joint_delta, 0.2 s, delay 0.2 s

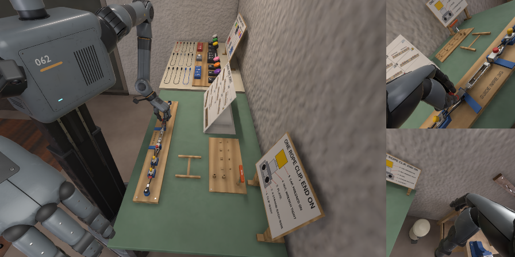R joints 27 51 8 138 55 -115 40, 477 -283 532, 0 0 -100, 100 0 0, 96, tips 17 -13 122, 29 106 123, 6 107 125, -18 107 121. L joints -51 87 -44 115 -71 -42 148, 130 364 80, 0 0 -100, -99 -16 0, 7, tips 17 -35 123, 24 -56 125, 6 -60 125, -13 -41 60. Torso joints 862. Base. Camera 671 -299 794, -34 65 -68, 88 47 2

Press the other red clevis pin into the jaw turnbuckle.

R500500500500500500500500 L509484497485496509497493t500496499i500502499m500502498r500500501 B500500500
